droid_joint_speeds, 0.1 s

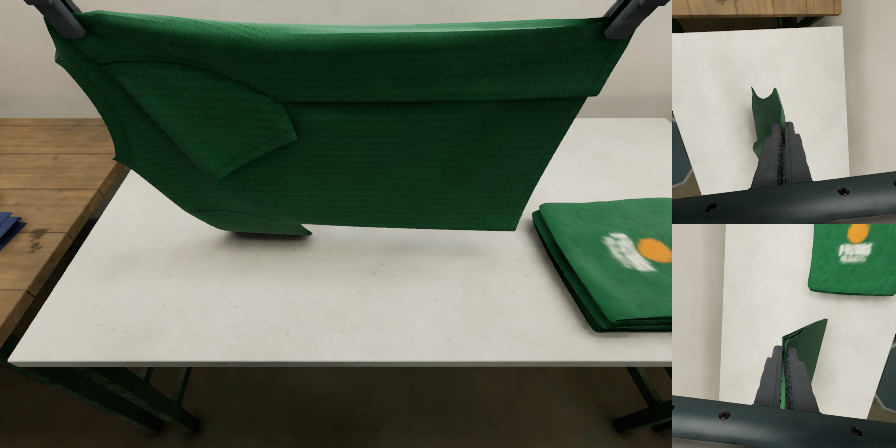R joints 124 55 -80 109 -78 105 -33, 553 -321 435, 40 0 -92, -92 1 -40, 7. L joints 124 53 -80 110 102 -104 -31, 554 302 435, 40 0 -92, 92 0 40, 4. Torso joints 636. Base. Head 0 48. Camera 134 0 560, 67 0 -75, 0 -100 0

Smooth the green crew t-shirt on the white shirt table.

[0.27, -0.03, -0.06, -0.05, 0.03, 0.00, -0.02, 0.95, 0.26, 0.00, -0.06, -0.03, 0.02, 0.02, -0.05, 1.00, -0.003, 0.000, 0.000, 0.00, 0.00, 0.00]
